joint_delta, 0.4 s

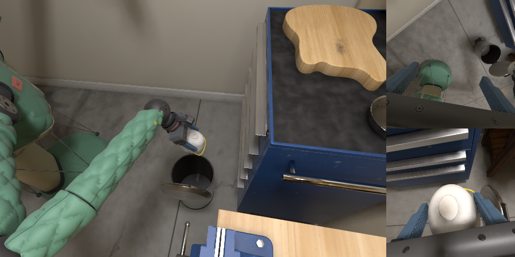R joints 7 98 -16 124 59 -69 -100, 627 -629 751, 42 -34 -84, -63 -78 0, 79. L joints 135 14 -103 80 133 -98 63, 705 -92 1214, 0 0 -100, 0 -100 0, 110. Torso joints 410. Camera 429 -991 1466, 26 48 -84, 82 -57 -7

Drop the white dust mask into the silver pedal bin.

R449416487480436497497499 L500500500499500499500500
